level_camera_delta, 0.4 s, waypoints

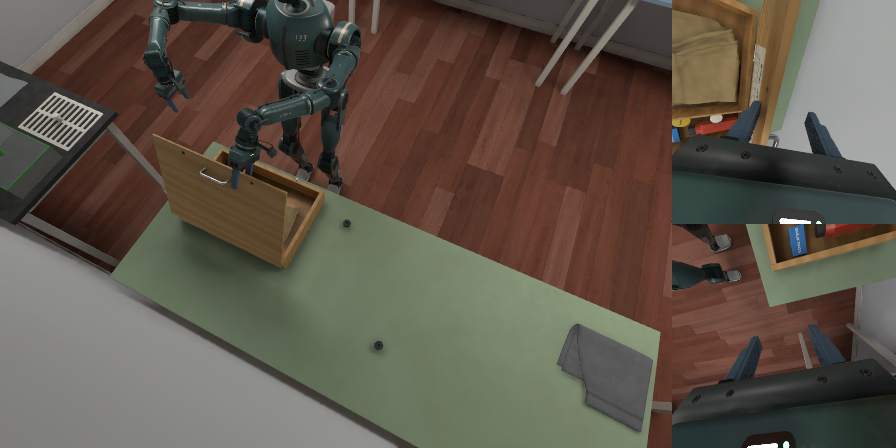R -645 1089 1023, 1 100 -1, -44 0 -90, 66. L -328 997 594, -27 79 -55, -33 -61 -72, 62. Base. Camera 2235, -1 91 40, 100 1 0

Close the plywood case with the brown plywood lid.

R500500500 L500500500500500500499 B494500500
